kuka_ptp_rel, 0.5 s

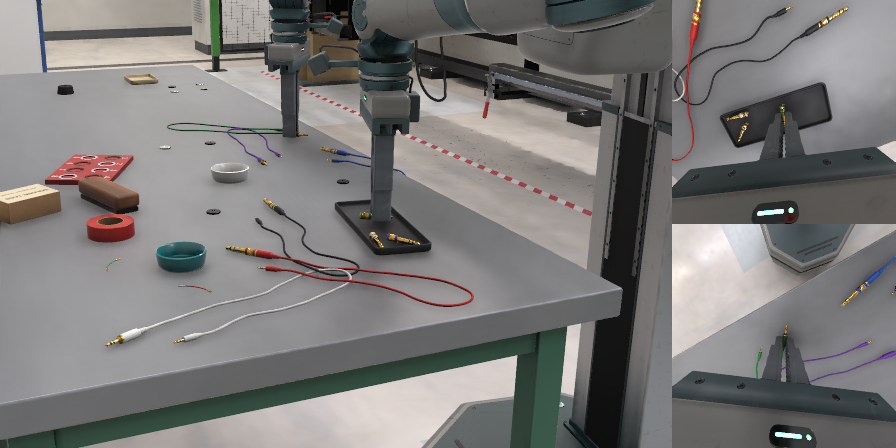R joints 77 60 -90 124 -102 84 -88, 480 -307 14, 0 0 -100, 46 89 0, 7. L joints 87 51 -102 128 -101 80 69, 470 237 22, 0 0 -100, -16 -99 0, 5. Torso joints 706. Base. Camera 822 1342 387, -24 -92 -32, -97 25 1

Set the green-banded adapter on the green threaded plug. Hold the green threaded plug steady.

R: PTP_REL {A1 3.24, A2 0.21, A3 2.61, A4 -3.65, A5 10.15, A6 1.66, A7 6.64}
R: GRIP(0.3)
L: PTP_REL {A1 5.82, A2 -11.14, A3 3.20, A4 -1.97, A5 4.03, A6 1.68, A7 -7.87}
L: GRIP(0.4)
SET_torso({t1 -2.2})
